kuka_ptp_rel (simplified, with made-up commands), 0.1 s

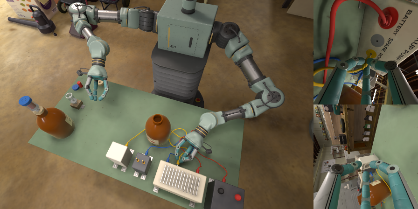R joints 116 74 -118 133 47 -50 -67, 543 -291 215, 86 24 -44, -50 37 -78, 23, tips 0 -20 147, 17 10 146, -17 10 146. L joints 69 49 -95 107 2 -44 -26, 645 166 52, 88 -36 -32, 48 66 58, 8, tips 0 11 145, 11 -5 146, -11 -5 146. Torso joints 246. Base. Camera 828 139 850, -47 -20 -86, -34 94 -3

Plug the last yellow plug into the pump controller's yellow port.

R: GRIP(22.9)
L: PTP_REL {A1 0.11, A2 -0.21, A3 -0.01, A4 -0.33, A5 0.10, A6 0.16, A7 -0.09}
L: GRIP(0.0)
